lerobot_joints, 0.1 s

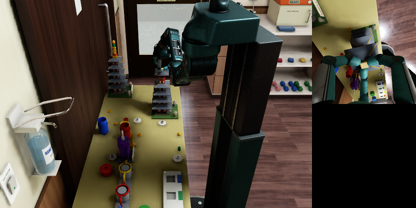R joints 95 46 76 22 -89 150, 74 -566 1017, 0 1 -100, -52 85 1, 17, tips 0 -18 135, 14 8 136, -14 8 136. Torso joints 716. Base. Camera 431 860 1808, -18 -80 -57, -97 23 -1
{"j1.pos": 94.7, "j2.pos": 46.0, "j3.pos": 76.4, "j4.pos": 22.1, "j5.pos": -88.9, "j6.pos": 150.4, "grip.pos": 12, "thumb_x.pos": 0.0, "thumb_y.pos": -17.8, "thumb_z.pos": 135.2, "index_x.pos": 14.4, "index_y.pos": 8.3, "index_z.pos": 135.8, "middle_x.pos": -14.2, "middle_y.pos": 8.2, "middle_z.pos": 135.6, "t1.pos": 715.6, "forward.pos": 0.0, "left.pos": 0.0, "turn_left.pos": 0.0}

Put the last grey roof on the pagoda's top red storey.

{"j1.pos": 95.0, "j2.pos": 45.5, "j3.pos": 75.1, "j4.pos": 22.3, "j5.pos": -86.9, "j6.pos": 149.8, "grip.pos": 2, "thumb_x.pos": 0.0, "thumb_y.pos": -1.9, "thumb_z.pos": 124.2, "index_x.pos": -7.6, "index_y.pos": -2.7, "index_z.pos": 115.8, "middle_x.pos": 6.8, "middle_y.pos": -2.8, "middle_z.pos": 117.5, "t1.pos": 715.7, "forward.pos": 0.0, "left.pos": 0.0, "turn_left.pos": 0.0}
